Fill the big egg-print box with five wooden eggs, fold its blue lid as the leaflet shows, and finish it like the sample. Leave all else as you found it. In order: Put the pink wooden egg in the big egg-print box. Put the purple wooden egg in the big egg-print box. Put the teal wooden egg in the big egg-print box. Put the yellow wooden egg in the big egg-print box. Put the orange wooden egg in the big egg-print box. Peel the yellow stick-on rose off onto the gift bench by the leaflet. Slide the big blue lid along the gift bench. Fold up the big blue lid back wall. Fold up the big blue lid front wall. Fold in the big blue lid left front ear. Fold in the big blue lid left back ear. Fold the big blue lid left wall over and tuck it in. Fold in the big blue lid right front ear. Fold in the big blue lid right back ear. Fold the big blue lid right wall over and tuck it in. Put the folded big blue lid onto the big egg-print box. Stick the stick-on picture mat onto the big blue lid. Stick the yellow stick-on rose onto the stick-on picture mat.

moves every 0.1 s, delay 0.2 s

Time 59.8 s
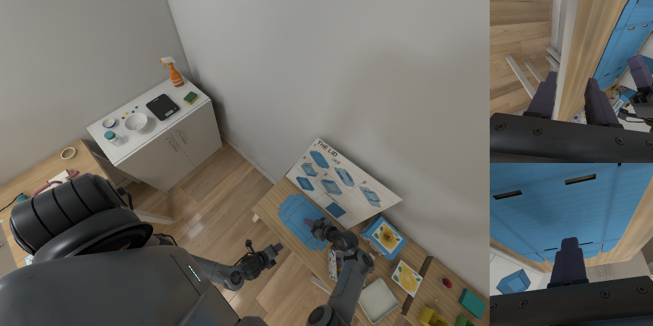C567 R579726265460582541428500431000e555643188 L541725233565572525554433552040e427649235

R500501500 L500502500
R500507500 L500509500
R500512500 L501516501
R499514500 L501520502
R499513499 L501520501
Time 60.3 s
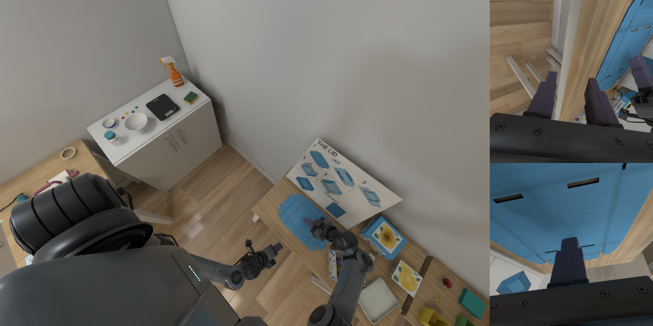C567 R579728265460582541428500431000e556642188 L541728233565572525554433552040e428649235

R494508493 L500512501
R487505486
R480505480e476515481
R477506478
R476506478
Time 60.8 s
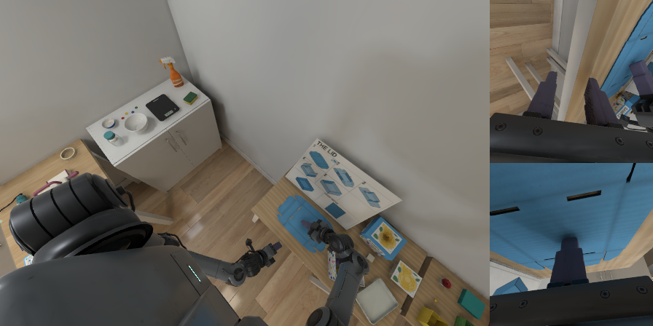C566 R577732262461582542428501431000e554643186 L541734234565572525554433552040e432650235

R475506477
R475506477
R475506477
R476506478
R479506481
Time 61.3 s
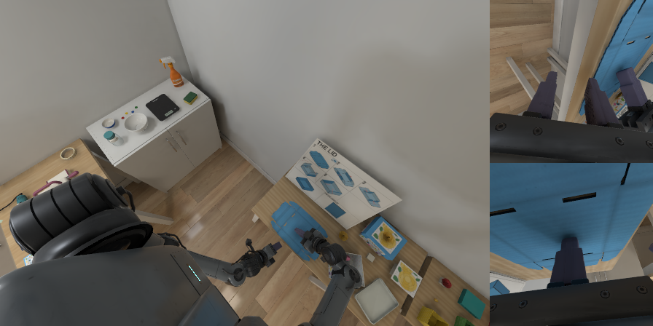C567 R567731252461582543427502431000e542649176 L541734234565572525554433552040e432650235

hold
R493506495
hold
hold
hold
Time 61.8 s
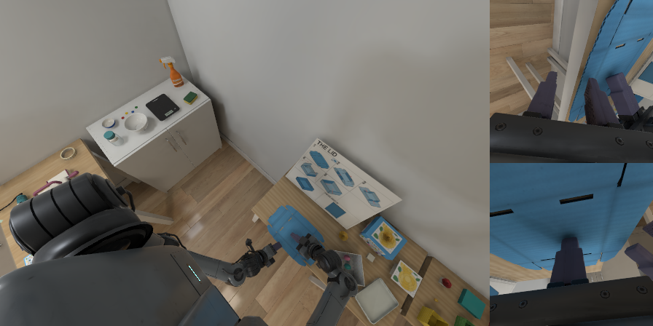C567 R562731247461582543427501431000e536651170 L541734234565572525554433552040e432650235

hold
L498501498
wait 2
L499500500
hold
R496504498
R498500500 L498500500500501500500
R500497501 L499499499
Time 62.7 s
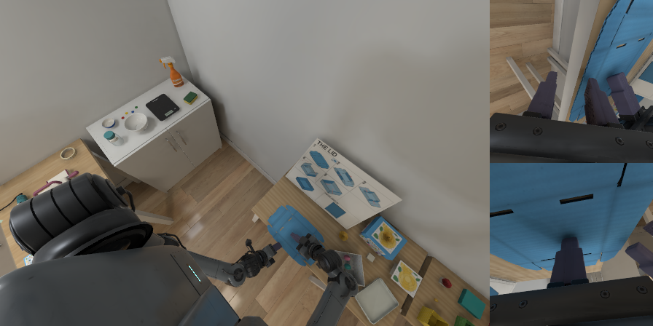C567 R562731247461582542428501431000e537651170 L541734233565572525554433552040e432649235

R503500504500501500500
R505505505500501500500 L501499500
R499505499
R494504494e491501497
hold
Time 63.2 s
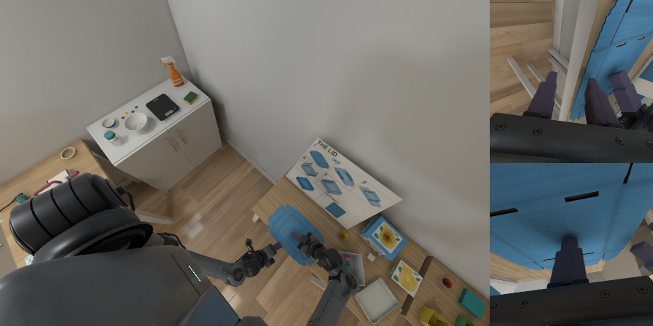C567 R563731248461582542427500431000e538650171 L541734233565572525554433551040e431649236

R496505497
hold
hold
R498506498 L508502510
R498507498 L517503518
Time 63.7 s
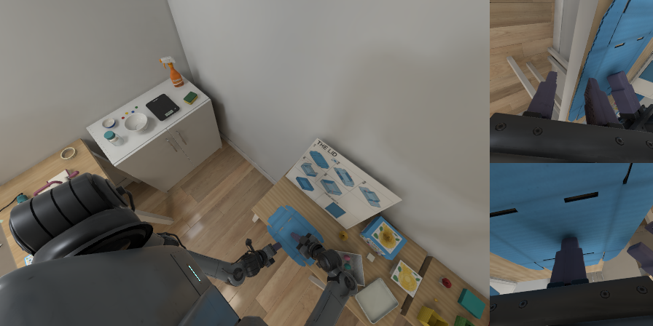C567 R562732247461582542427501432000e536651171 L541734233565572525554433551040e431650236

L516499517
L509495510
L504492505
L503487503
L502485502
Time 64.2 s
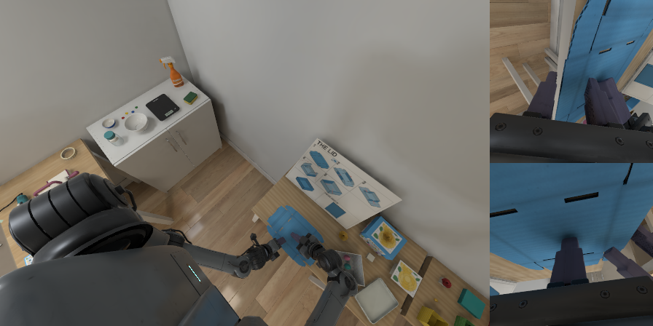C567 R562732247461582543427501431000e536651171 L548733240565572525554433551040e436650239

L503485503
L504486504
L505488505
L508490508
L512493512
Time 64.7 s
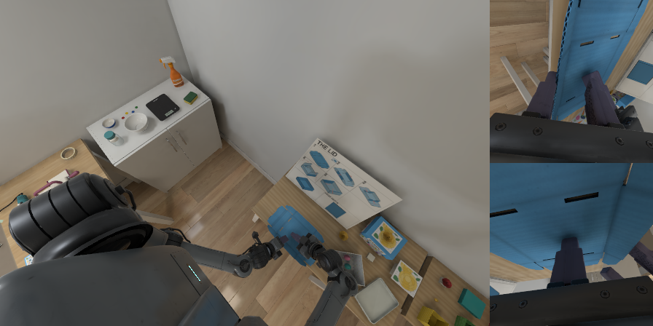C567 R562732247461581543427501431000e537651171 L549726242565572525554434551041e434650240

L516496515
L517502515
L513508512
L509511510
L505508506
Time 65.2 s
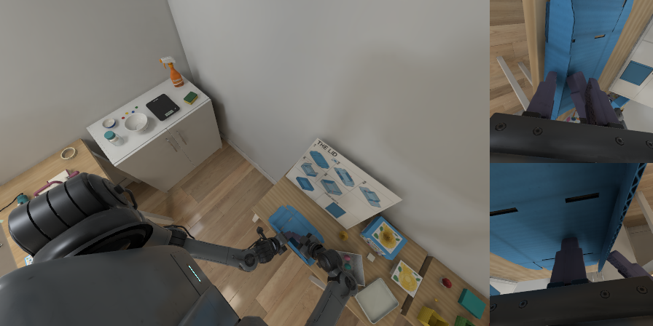C567 R563732248461582543427501432000e537651171 L555725247564572524555434552040e438651242

L504506504501500499495
L498501499499501501500
R496506498 L493497494495501503492
R498503500 L491498492490502505500
R502497502499500500516 L492502491486503507497
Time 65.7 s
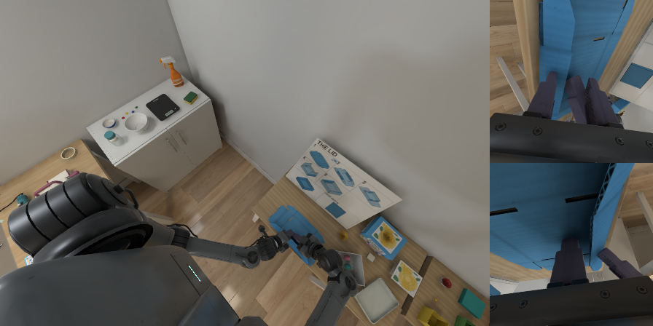C567 R563732248461582543427501432000e537651171 L555726247563575522556437553032e438651242

R511483500499500500500 L493504491485503508500
R520469499497500499530e516496501 L494504492484503508491
R517469509492499496500e525494504 L495503492484503508500
R506474525488498494527e531491515 L494504493485503509500
R498479534485497493500e534487527 L495508497486503509500
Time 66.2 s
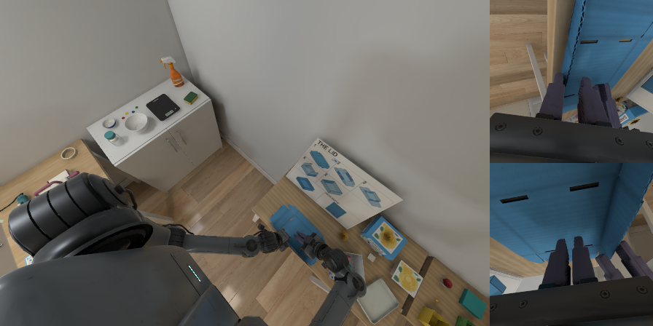C567 R568723248462584539427499432025e543649172 L552726243552585498566461564020e438651241

R496482536484497493516e538481537 L499511500488502508500
R496484534485497494500e544473540 L501508500493501505500e515499502
R496485531487498494512e546464543 L501503500498500502500
R495486529487498494500e540456551
R495486529486498494500e527450563
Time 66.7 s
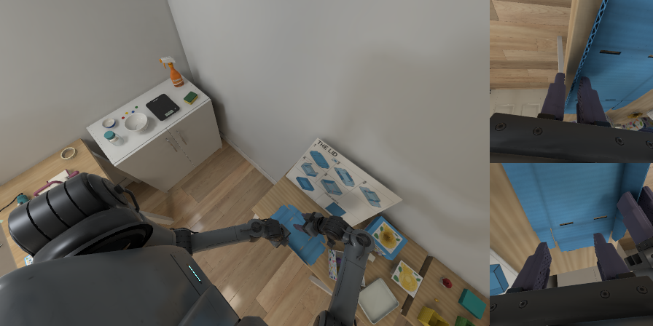C567 R567712265472595515430490430059e560641187 L551729241541589479572482567020e444650239

R497485530486498494500e509447570
R498485528487498494500e489450569
R499488521490498495500e479462554
R500494509495499497500e486482527
hold
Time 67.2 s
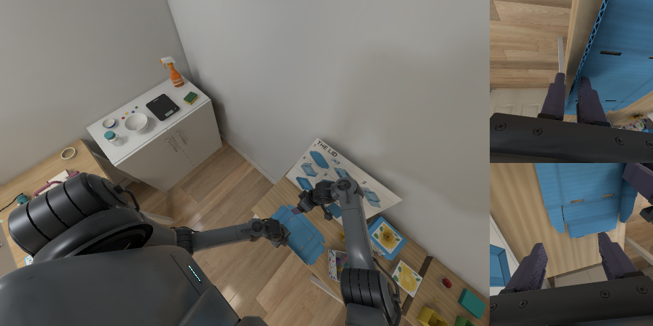C567 R566705281483598490430480431070e570615220 L551730241541589479572483567020e445650240

hold
L500500500500500500480
hold
hold
hold
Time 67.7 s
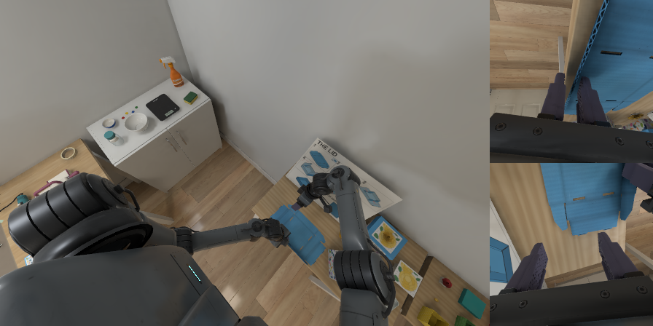C567 R566703283485598485430479431070e566610227 L551730241541589479572483567020e444650240

hold
hold
hold
hold
L495502504501500499500
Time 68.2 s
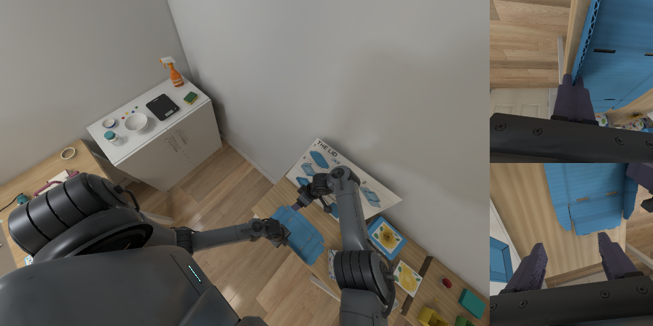C567 R566703283485598485430479431070e566610227 L551729241541589479572483567002e444650240

L487502514505499496500
L478502526508499492500
L472502535510499489500
L470501537512498488500
L473501534513498487500e459497507
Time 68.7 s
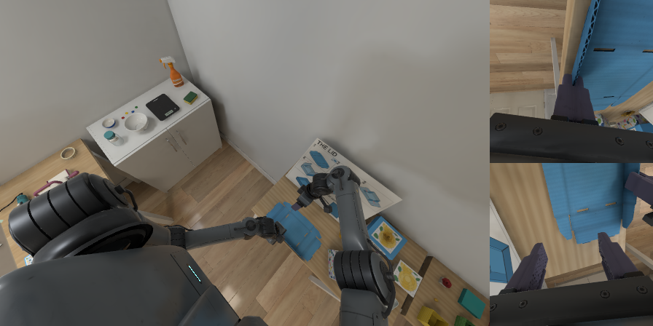C567 R566703283485598485430479431070e566610227 L546729248547587486570473566002e436651242

R500500500 L479501525513499487500e468495503
L489500512513499487500
L497500502513500487500
L499501498513500487500
L499500498513500487500
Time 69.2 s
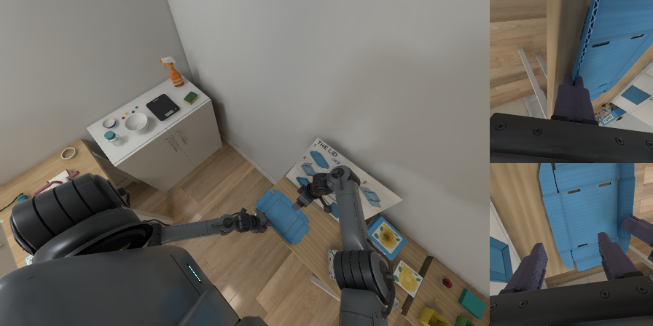C567 R565703283485598485430479431070e566610227 L534730263567574506558443558002e417649245

L498500498513500487500
L499499499510499489500
L500499499505499494500
hold
hold
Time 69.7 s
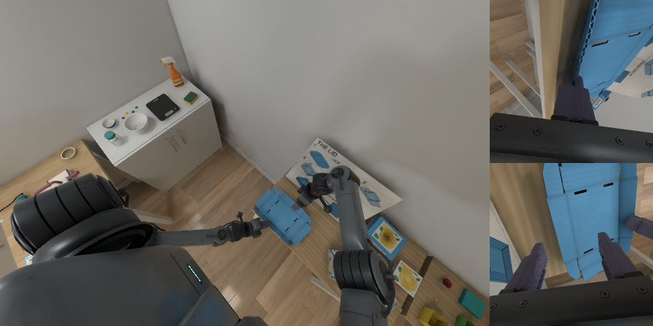C567 R565703283485598485430479431070e566610227 L533730262582553521542419542002e414648243

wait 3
L501500501
hold
L501500501
hold
hold
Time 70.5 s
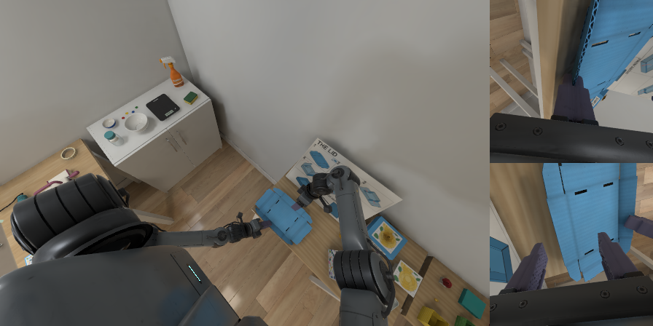C567 R566703283485598485430479431070e566610227 L533730262583552522541418541002e415648243

R498510496 L500501500506500495500
R496519492 L500502499511500489500
R495524491 L499503498512500487500
R495523495500500500460 L499502499512500488500
R497514498500500500460 L499501500508500493500
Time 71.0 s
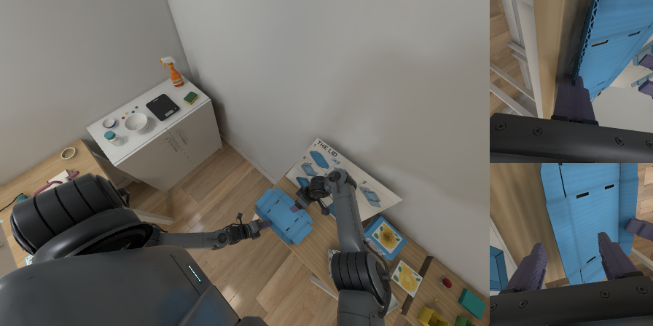C567 R564709281485598485430479431070e565612226 L533730262587540527532411532002e417649242

R498504498500500500460
R498499498
R497499497500500500460
R497499496500500500460
R496499496500500500465
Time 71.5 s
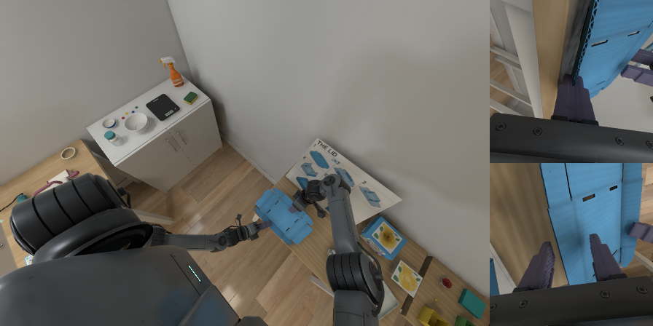C567 R563713279485598485430479431042e564615225 L533731262591530530524406523002e421650242

R496499496 L501499500500500499500
R496501496
hold
R499502500 L501499501499500500500
R500504501502500499500 L501499501496500504500
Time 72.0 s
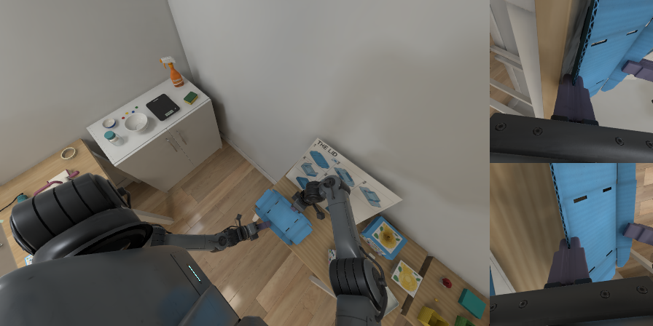C567 R561713278485598485430479431002e566617222 L533731261591530530524406523002e421650242

R502507503504500497500 L501498501492500508500
R503512504505500495500 L502498501488500511500
R504516505506500495500 L502498502485500514500
R504519504506500494500 L502498501483500516500
R504520503506500494500 L503498501482500517500e500501503
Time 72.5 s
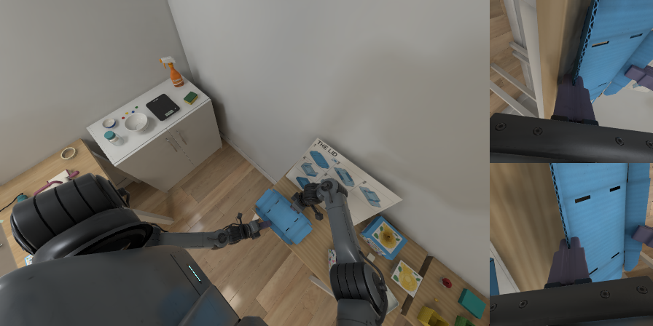C567 R563717280492599492429488430002e567620218 L533731262583551523540417540002e415649243

R503521503507500494500 L503498502482500518500
R502521503507500493500 L503498502481500518500
R501521502507500494500 L503499502482500518500
R500519501506500495528 L502500503484500516500
R500511500503500497500 L501501501490500510500
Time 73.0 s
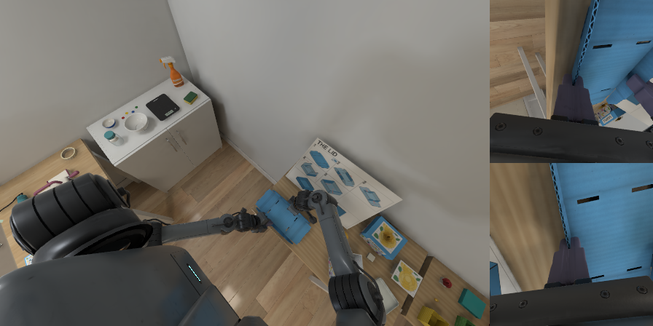C567 R564727281504600503429505430002e567624212 L534729263562578501561450561002e418650246

hold
hold
hold
hold
R499500500501500501494 L500502500499500502500
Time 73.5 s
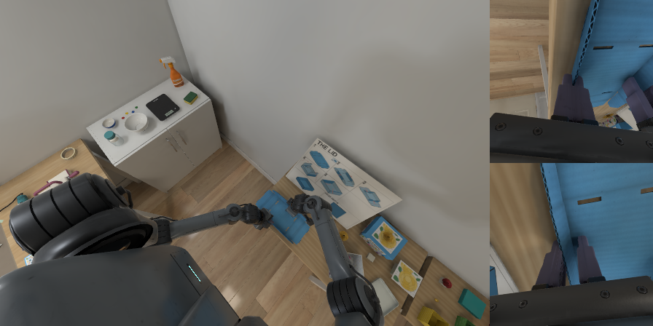C567 R564731281507599507429510430027e567627209 L535729263552585492566465566002e424651248

R501495501502500509500 L500502501494500506500
R502490500502499517490 L501502501490500510500
R500490496502500513500 L502502502490500511500
R492494490 L501503501492500509500
R486500486 L499503501495500506500
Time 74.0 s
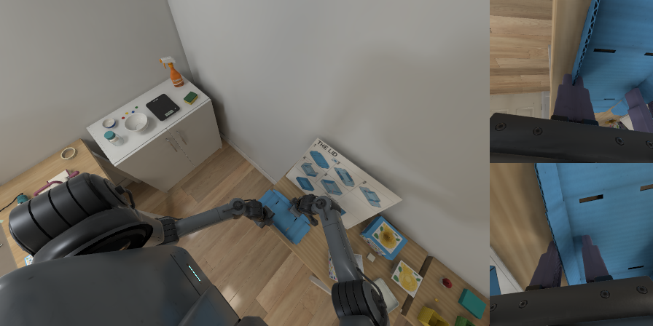C567 R565728281491599510429501430022e570626207 L536729264542589481570481569002e433652248

R487503488
R488507489
R489509490
R491507493
hold
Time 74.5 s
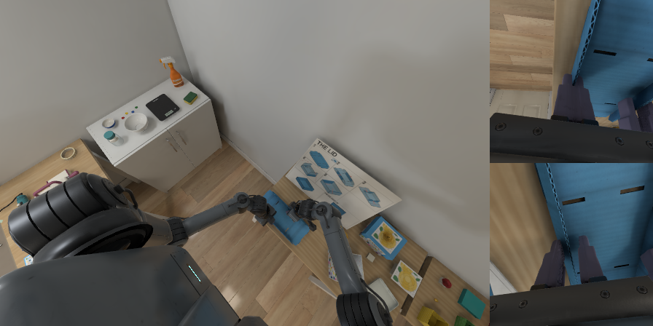C567 R561728277491599511428502430022e571628201 L536729264537590476572488569002e437652247

hold
hold
hold
R498500498499499501478
R503492499
R509483501499500500500
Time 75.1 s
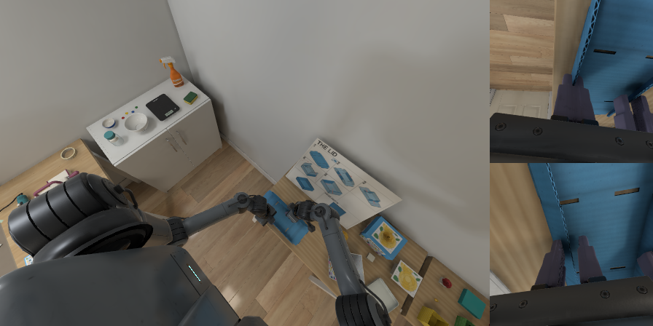C567 R560729276491599511429501430022e571629200 L536729264537590476572488569002e437652248

R517482501 L500503501
R520485500
R513490501
R504497501
hold
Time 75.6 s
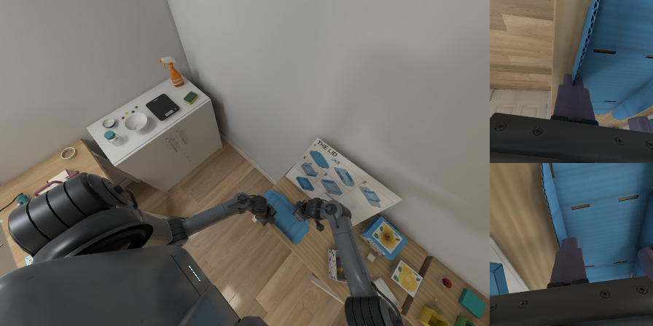C567 R567721276490599510429500430000e575625200 L536729264538590477571488570002e437652248

R500500501
hold
hold
R511500496500504501500 L499504500497500503500
R524500493500509502500 L499504501495500505500
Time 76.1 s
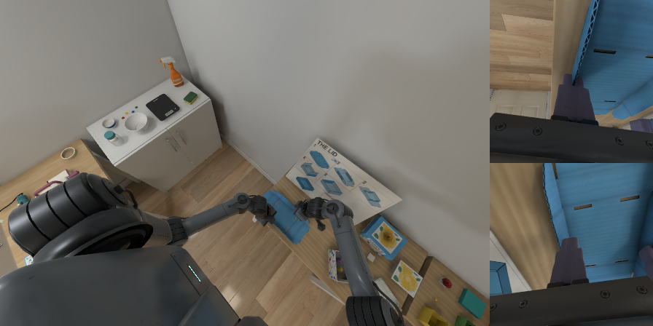C567 R567721276490599510429500430000e575625200 L536729264538590477571488570002e437652248

R536500489500513503500 L499504500496500504500
R538502489500515503500
R532512490499515503500
R520522493499513502500
R502521489500510501500
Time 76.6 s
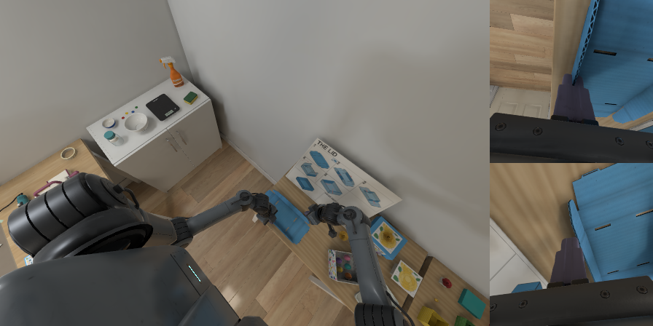C567 R583722271488599512416497446000e579624197 L536729264534590473571494570002e441651248

R487514483499509501500
R478507483498512502500
R475501489498514502500
R474499496498516502500
R474500505498517502500e492508497
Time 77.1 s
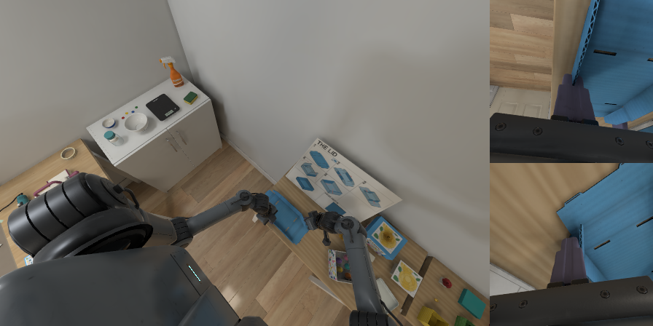C567 R580730265488598512406492466000e576628192 L536729264534590473571494570002e441651248

R477501512498517502500e490506508
R482501518498516502500
R487502519498516502500
R492501516498514502500
R494493502499508501500
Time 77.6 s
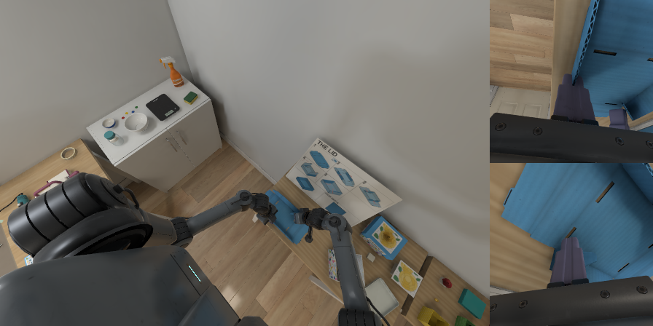C567 R568730270488599512401488498000e571632191 L536729264534590473571494570002e441651248

R495483488500504500500
R492481472500504501500
R487482463499507502500
R484489456498511502500
R483496454498514502500
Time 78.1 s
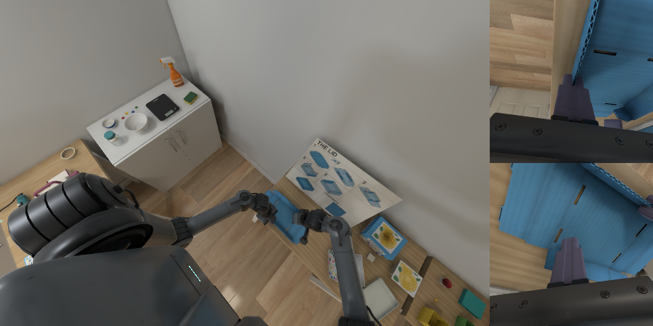C567 R564723265488598513402486513000e571634186 L536729264534590473571494570002e441651248

R482500452498515502500
R483503455498515502500
R487515467498513502500 L499504499
R493527483499510501500
R506523502499507501500
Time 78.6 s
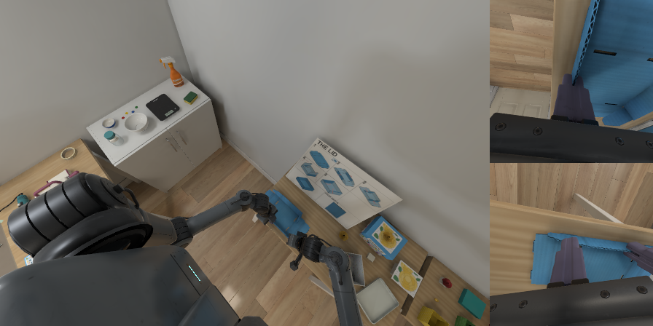C567 R555722240488598512409484539000e569638160 L536729264534590473571494570002e441651248

R517512517499505501500
R518503529500507501500
R509500532499510501500
R496500532498512501500
R485500529498513501500
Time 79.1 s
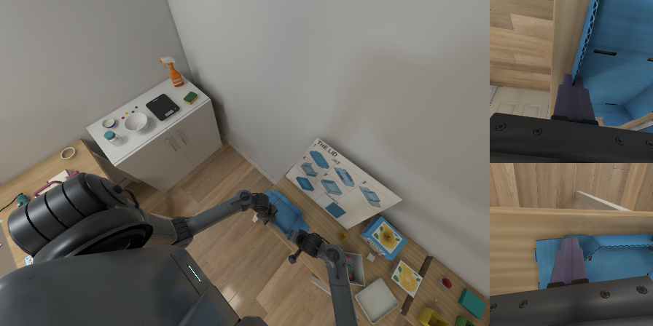C567 R559730246487598512416483552000e566640164 L536729264534590474571494570002e441651248

R479500519499513501500
R479498511499511501500e489505506
R491492504499506501500e497501503
R507484502501502501500
R522481497503500503500
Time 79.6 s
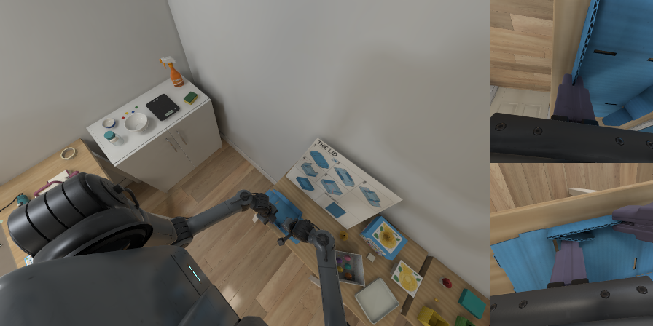C567 R551730258488599512430483569000e560643175 L536729264534590473571494570002e441651248

R530482492505500505500
R535488487507500508500
R534496482509500510500
R529499484509500509500
R522500487507500507500 L498503499501500499500
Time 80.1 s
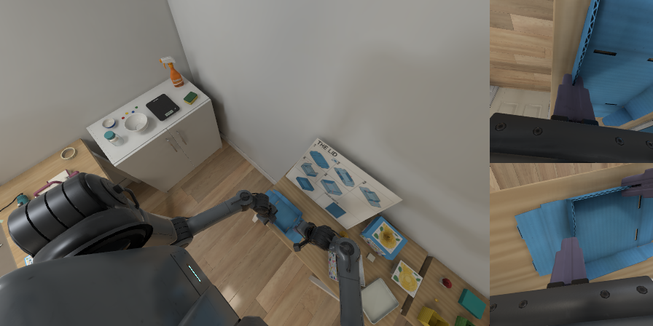C567 R566721254479595521433470568000e565640169 L536729264533590473571494570002e441651248

R517503488507500507500 L498500499507500493500
R514508486509500508500 L497496498514500485500e455500499
R513511485510500510500 L496491496518500481500e448497499
R514513485511500511500 L497488495519499481500e452494500
R510516493509500509500 L498487497519499480500e461492498
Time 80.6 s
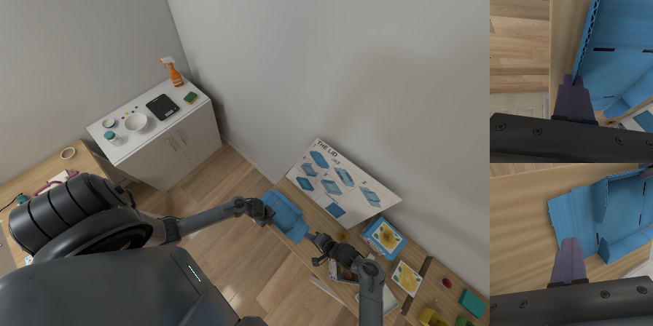C567 R577724245463585537440447560000e570637160 L535727264550586489568469567002e426651248

R502518499506500506500 L497488498518500482500
R497513502 L496492499512500489500
L499497499504500496500
hold
hold
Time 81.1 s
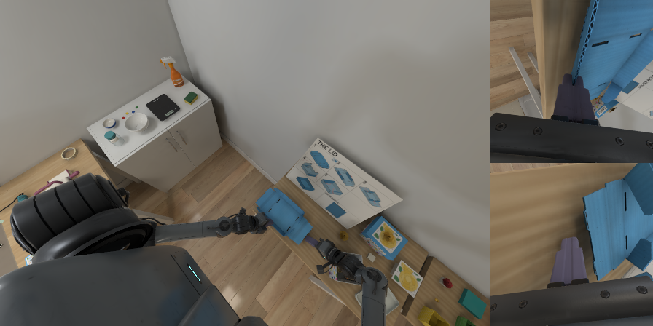C567 R579731243455577546446436554000e571636166 L534722262569572509556439556002e413649247

R495499505
R491498509 L500501501499500501500
R492498508 L501506502492500508500
R496498504 L503511502485500515500
R498497503 L505512503482500518500
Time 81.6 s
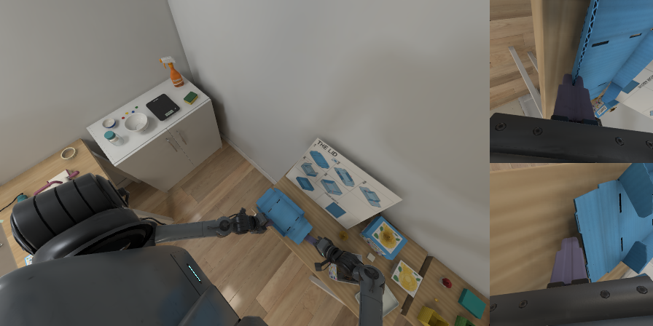C567 R577730246455577545446436555000e570637166 L534724263565575505559445559002e415649248

R497497503 L504512503481500519500
L502511502481500519500
R498498501 L502510501482500518500
R496491504 L501506500489500512500
R492483508
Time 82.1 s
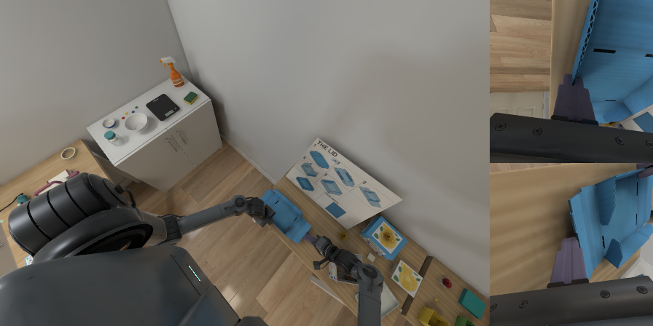C567 R576729247455577545446436555000e569638166 L536729264540589479570485570002e432652250

R487481511498500498500 L498505498499500501500
R485483512495500495513
R483486515493500493500
R482490517491500492533
R482497517489500490500
